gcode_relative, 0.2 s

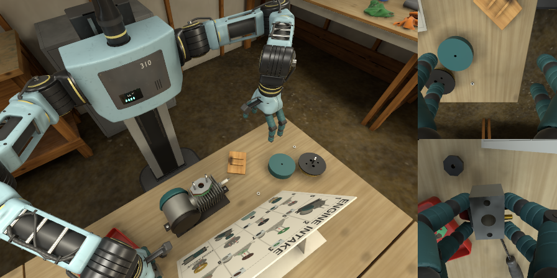R 560 -227 103, 0 0 -100, 100 -1 0, 28, tips 19 -22 130, 19 22 130, -19 24 131, -19 -24 131. L 410 265 217, -1 0 -100, -100 0 1, 102, tips 19 59 131, 19 -60 131, -19 -59 131, -19 59 131. Base. Camera 706 -87 723, -54 28 -79, 54 84 -7

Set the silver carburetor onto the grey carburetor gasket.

T1 G91 G1 X-11.6 Y24.6 Z32.5 A0.1 B-0.1 C-0.4 S13.4
T2 G91 G1 X0.0 Y0.0 Z0.0 A0.0 B0.0 C0.0 S101.7
